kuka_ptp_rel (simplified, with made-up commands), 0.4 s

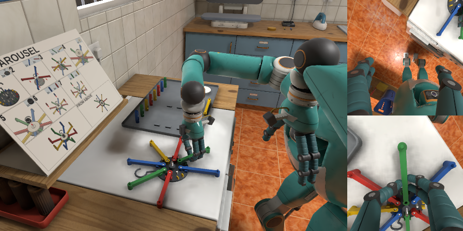R joints 108 59 -70 106 -84 89 146, 486 -109 29, -1 5 -100, -28 96 5, 7, tips 0 -13 145, 12 11 146, -12 11 146. L joints 117 64 -43 124 -59 112 6, 346 136 206, 0 0 -100, 0 -100 0, 126, tips 0 75 145, 12 -74 147, -12 -74 147. Torso joints 382. Base. Camera 707 483 589, -22 -82 -54, -97 26 -1

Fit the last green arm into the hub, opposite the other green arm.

R: PTP_REL {A1 0.42, A2 0.06, A3 -1.88, A4 0.04, A5 -0.21, A6 -1.64, A7 -0.06}
R: GRIP(0.0)
L: PTP_REL {A1 0.09, A2 0.03, A3 0.06, A4 -0.03, A5 0.07, A6 0.06, A7 0.01}
